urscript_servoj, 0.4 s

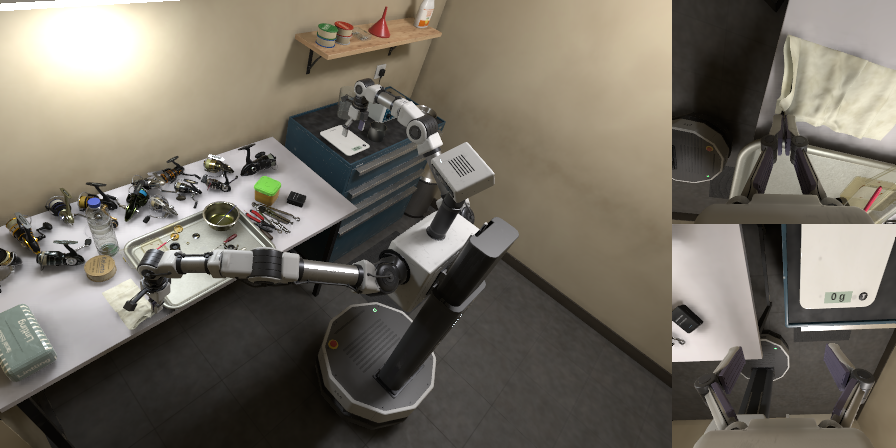R joints 134 0 47 0 -87 0, 680 -247 1000, 0 0 -100, 0 -100 0, 96. L joints 123 55 40 -29 -69 -115, 498 783 772, 3 6 -100, 96 27 5, 1. Torso joints 458. Camera -225 1028 1940, 40 -60 -70, -69 -70 21
servoj([2.3345, 0.0017, 0.8205, -0.0020, -1.5120, -0.0002]) # right
rq_move(0) # right
servoj([2.1481, 0.9616, 0.6986, -0.5134, -1.1989, -2.0075]) # left
rq_move(252) # left
set_torso([0.458])

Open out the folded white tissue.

servoj([2.3362, 0.0017, 0.8229, -0.0020, -1.5108, -0.0002]) # right
servoj([2.2311, 0.9971, 0.7125, -0.5302, -1.1981, -1.8916]) # left
rq_move(255) # left
